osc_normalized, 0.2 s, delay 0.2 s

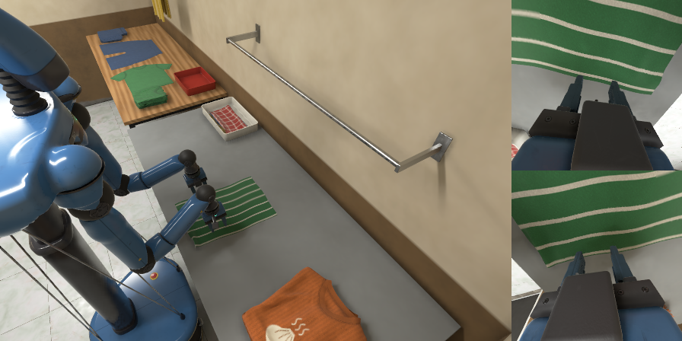R 437 -127 59, 12 0 -99, 99 -5 12, 50. L 449 104 58, 12 -1 -99, -99 6 -12, 50. Base. Camera 208 -874 1133, 35 62 -70, 87 -50 -1

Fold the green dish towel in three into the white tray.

[-0.006, -0.004, -0.076, 0.009, 0.056, -0.006, -0.05, 0.001, -0.004, -0.072, 0.008, 0.055, -0.005, -0.06, 0.000, 0.000, 0.000]
